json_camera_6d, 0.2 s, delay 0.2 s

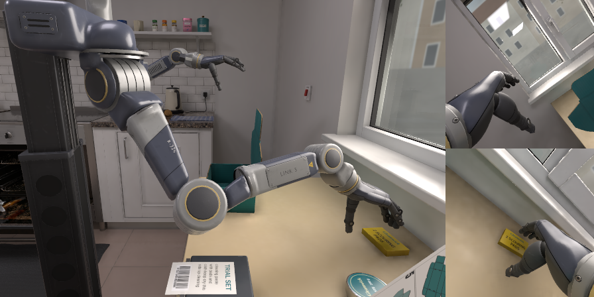R 370 190 674, 18 94 28, 98 -20 4, 88, tips 15 -5 124, 21 99 126, 4 99 125, -13 98 122, -28 99 105. L 32 -283 1074, 63 77 10, -76 58 29, 96, tips 15 12 123, 21 -106 124, 4 -107 125, -13 -107 121, -28 -101 104. Base. Camera 1231, 1 -97 -26
{"right": {"position": [0.370, 0.190, 0.674], "rotation": [-0.095, -0.265, 0.960, 0.979, -0.202, 0.041], "gripper": 0.088, "thumb": [0.015, -0.005, 0.124], "index": [0.021, 0.099, 0.126], "middle": [0.004, 0.099, 0.125], "ring": [-0.013, 0.098, 0.122], "little": [-0.028, 0.099, 0.105]}, "left": {"position": [0.032, -0.283, 1.074], "rotation": [-0.164, 0.256, -0.953, -0.762, 0.580, 0.287], "gripper": 0.096, "thumb": [0.015, 0.012, 0.123], "index": [0.021, -0.106, 0.124], "middle": [0.004, -0.107, 0.125], "ring": [-0.013, -0.107, 0.121], "little": [-0.028, -0.101, 0.104]}, "base": [0.000, 0.000, 0.000]}

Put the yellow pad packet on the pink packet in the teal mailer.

{"right": {"position": [0.405, 0.209, 0.682], "rotation": [-0.094, -0.261, 0.961, 0.982, -0.181, 0.047], "gripper": 0.089, "thumb": [0.015, -0.005, 0.125], "index": [0.021, 0.099, 0.126], "middle": [0.004, 0.099, 0.125], "ring": [-0.013, 0.099, 0.122], "little": [-0.028, 0.098, 0.106]}, "left": {"position": [0.032, -0.283, 1.075], "rotation": [-0.164, 0.256, -0.953, -0.761, 0.581, 0.288], "gripper": 0.096, "thumb": [0.015, 0.012, 0.123], "index": [0.021, -0.106, 0.124], "middle": [0.004, -0.107, 0.125], "ring": [-0.013, -0.107, 0.121], "little": [-0.028, -0.105, 0.102]}, "base": [0.000, 0.000, 0.000]}
